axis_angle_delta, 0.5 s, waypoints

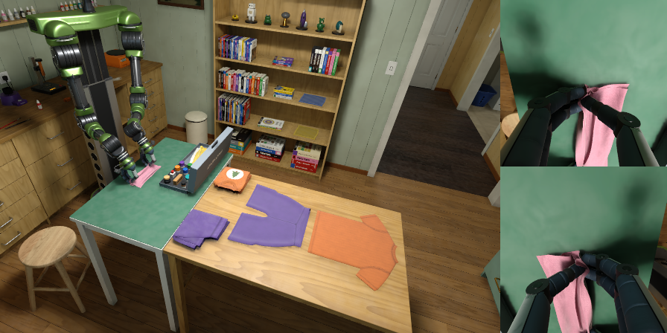R 518 -319 816, 2 1 -100, -98 -18 -2, 0, tips 0 -5 142, 12 6 144, -12 6 145. L 486 -151 817, 2 0 -100, 99 16 2, 0, tips 0 4 142, 12 -8 145, -12 -7 144. Base. Camera 1692 -1151 1895, -37 72 -58, 87 50 6

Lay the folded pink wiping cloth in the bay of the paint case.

right position: 3.9 2.6 11.4; rotation: -0.07 0.34 0.94 3.0; thumb: 0.0 1.7 -1.0; index: 0.0 -1.5 -0.7; middle: 0.0 -1.5 -0.8
left position: 3.5 2.4 11.3; rotation: -0.09 0.27 0.96 4.2; thumb: 0.0 -1.7 -1.0; index: 0.0 1.6 -0.7; middle: 0.0 1.4 -0.7
base: 0.0 0.0 0.0
